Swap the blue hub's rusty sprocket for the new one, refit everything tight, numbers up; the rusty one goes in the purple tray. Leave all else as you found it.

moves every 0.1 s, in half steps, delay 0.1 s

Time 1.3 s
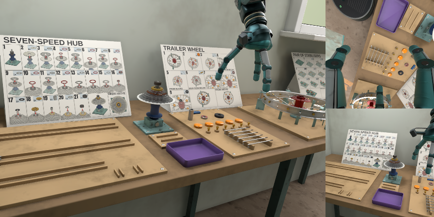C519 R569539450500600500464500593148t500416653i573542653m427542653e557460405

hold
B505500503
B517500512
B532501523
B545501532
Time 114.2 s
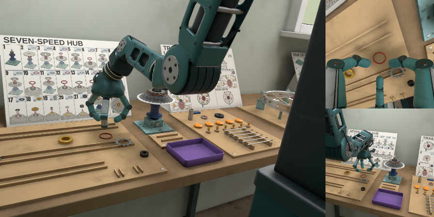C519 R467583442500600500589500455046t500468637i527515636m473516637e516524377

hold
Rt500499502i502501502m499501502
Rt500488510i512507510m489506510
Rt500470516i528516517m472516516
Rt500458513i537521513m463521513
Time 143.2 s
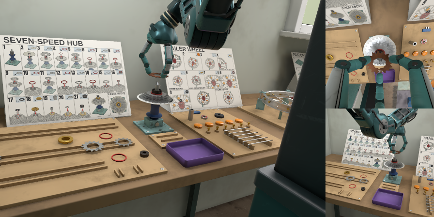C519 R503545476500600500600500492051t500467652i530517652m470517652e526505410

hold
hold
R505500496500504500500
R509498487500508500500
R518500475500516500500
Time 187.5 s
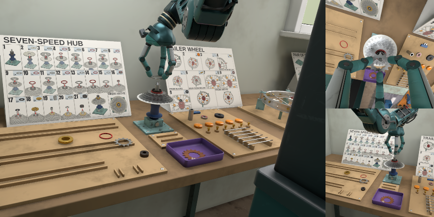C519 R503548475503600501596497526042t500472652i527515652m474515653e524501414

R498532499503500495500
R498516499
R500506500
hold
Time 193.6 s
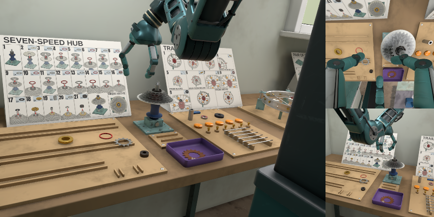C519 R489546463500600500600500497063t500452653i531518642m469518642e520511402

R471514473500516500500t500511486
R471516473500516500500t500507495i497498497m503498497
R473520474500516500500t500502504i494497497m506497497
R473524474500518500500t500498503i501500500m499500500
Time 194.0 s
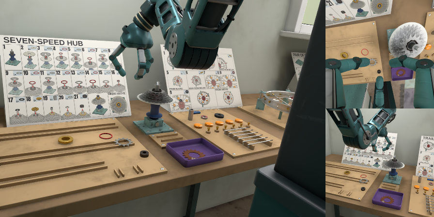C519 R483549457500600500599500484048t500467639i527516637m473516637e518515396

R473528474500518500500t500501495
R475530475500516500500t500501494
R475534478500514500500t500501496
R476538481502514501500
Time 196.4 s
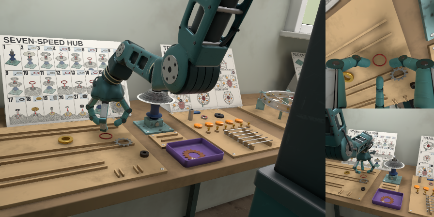C519 R467587442500600500588500452048t500468637i528516637m472516637e516524377

R500540500
R500534500
R500522500
hold
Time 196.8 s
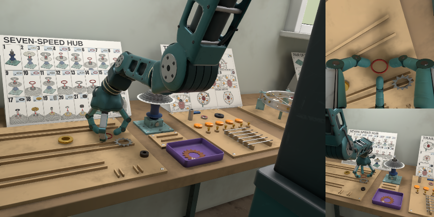C519 R467593442500600500588500452048t500468637i528516637m472516637e515523378

hold
hold
Rt500502500i498499500m502499500
Rt500504500i496498500m504497500
Ri496498500
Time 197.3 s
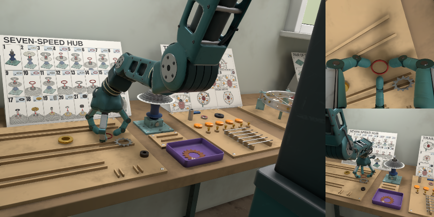C519 R467594442500600500588500452048t500468637i528516637m472516636e515523378

Rt500503500i495497500
Rt500505500i495497500m504497500
hold
Rm504497500
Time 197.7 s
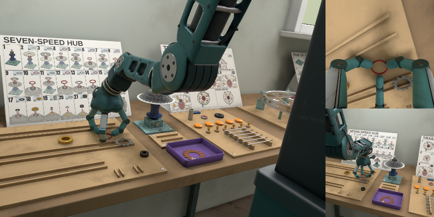C519 R467594442500600500588500452036t500474637i521512637m475515637e515523378

Rt500498500m501500500
Rt500501498i496498497m504498498
Rt500502498i495497497m505497497
Rm505497498
Rt500503499i495497498
Rt500504498i494496497m506497497
R500502500i493496497m507496497
R500498500t500505497i492496496
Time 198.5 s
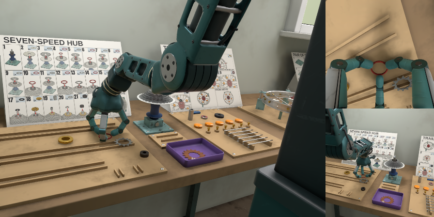C519 R467594443500600500588500452035t500474636i520512636m476514636e515523378

R500486500t500506497m508495496
R500474500i491495495m509495495
R501468498
R501470498
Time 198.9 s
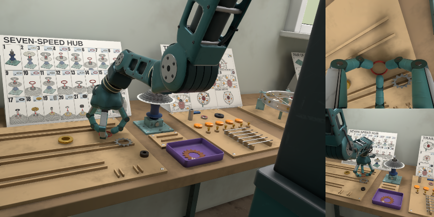C519 R467591443500600500588500452034t500474636i520512636m476514636e515523378

R500482500
hold
hold
R500500500
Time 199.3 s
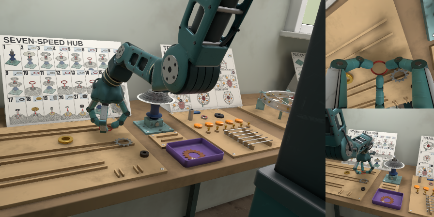C519 R467587442500600500588500452034t500474636i520512637m476514636e516523377

R500498500
R504486502
R506472506500502500500
R510448510
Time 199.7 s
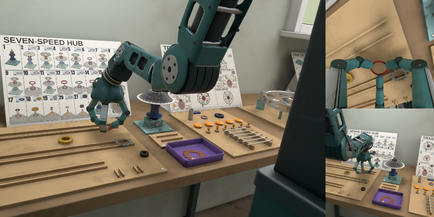C519 R467586443500600500588500452034t500474636i520512637m476514636e516523377

R516424513500502500500
R520408517500504500500
R525404522498504499500
R528404528498504499500
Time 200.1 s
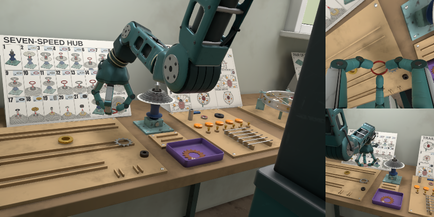C519 R470574445500600501587501450034t500474636i520512637m476514636e516523378

R534408534498506499500
R544416541498508499500
R553428549500508500500
R562452558500508500500
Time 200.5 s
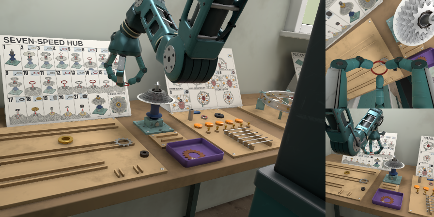C519 R478551453500600500584500446034t500474636i520512637m476514636e516520387

R571476567498510499500
R574496569498512499500
R573510568501512498500
R560522557502510496500
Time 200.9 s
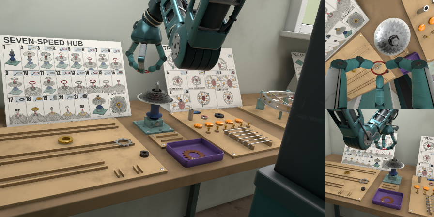C519 R493545466500600499580500440034t500474636i520512637m476514636e520515397

R544532541505506496500
R525546522506504494500
R508554506506502492500
R500546500505500491500
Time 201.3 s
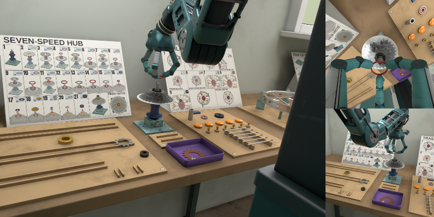C519 R503552476502600501577499436034t500474636i520512637m476514636e524513401

R498532499504500493500
R498518499
hold
R500498500502500501500
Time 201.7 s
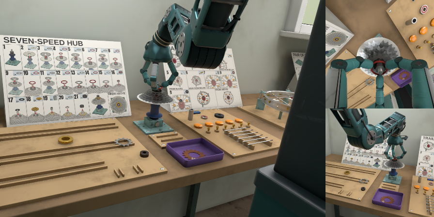C519 R503559476507600504576497435034t500474636i520512637m476514636e523514398

hold
hold
R500506500501500498500
R501510503502500496500
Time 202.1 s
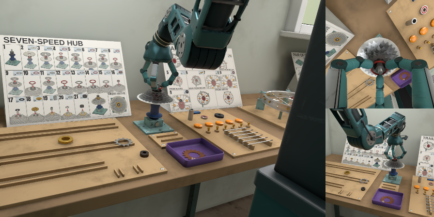C519 R503559476507600504576497435034t500474636i520512637m476514636e523515398

R501508503502498496500
R503504504
R505502503500500500500
R505500503498504504500
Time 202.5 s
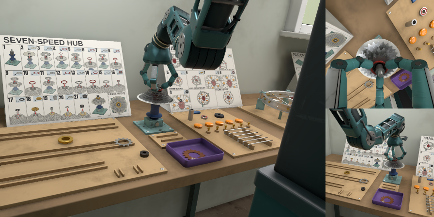C519 R503561476509599505577497436034t500474636i520512637m476514636e523515398

R504502502497502505500
R502504501496500507500
R502504501496498507500
R500506500497500505500
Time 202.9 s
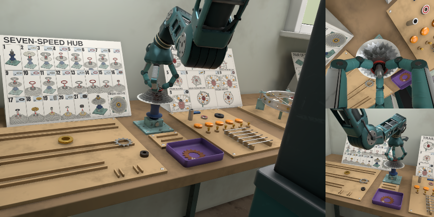C519 R503561476506600504576498435034t500474636i520512637m476514636e524514399

R498508499
R498508499
hold
R500508500
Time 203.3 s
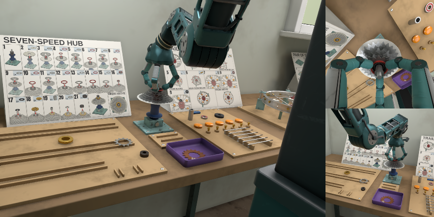C519 R503561476503600502576499435035t500474636i520512637m476514635e524514399

hold
hold
R500502500
R498498499i491494494m508494497
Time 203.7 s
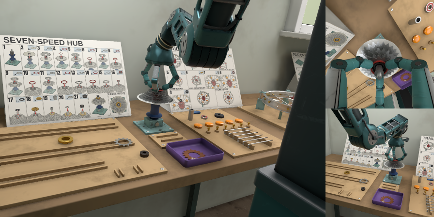C519 R503561476503600502576499435034t500474636i520512637m476514635e524514399

R498494499502500496500
R496492498503500495500
R495490497504500493500
R495490497504500493500
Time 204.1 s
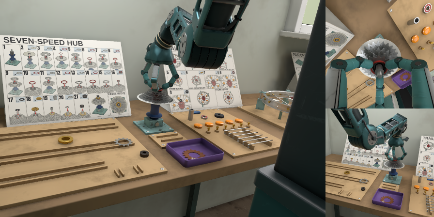C519 R503561476505600503576498435034t500474636i520512637m476514636e524514399

hold
R500498500
hold
hold
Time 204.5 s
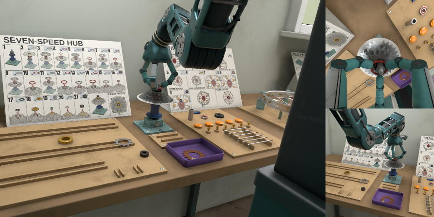C519 R503559476508600505576497435034t500474636i520512637m476514636e523515398

R500504500502498496500
R503510499505498496500i491494494m508494495
R504510500
R505504503501498498500i491494494m508494495
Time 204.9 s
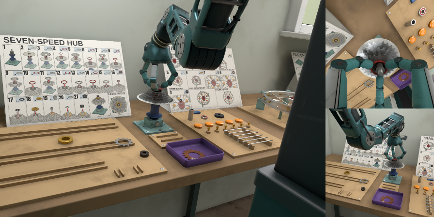C519 R503560476510599506577497436034t500474636i520512637m476514636e523515397

R505502503500500500500i491494494m508494495
R505502503499504502500i491494494m508494495
R504502502497504505500i491494494m508494496
R504504502496500507500i491494494m508494496
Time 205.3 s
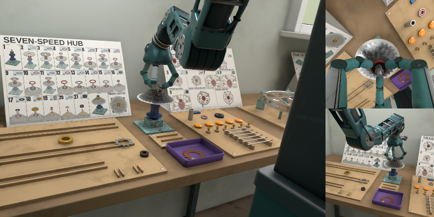C519 R504561476509599506576497435034t500474636i520512637m476514636e523515397

R502506501496498507500i491494494m508494496
R500506500497500505500i491494494m508494496
R500508500i491494494m508494496
R502508501i491494494m508494496
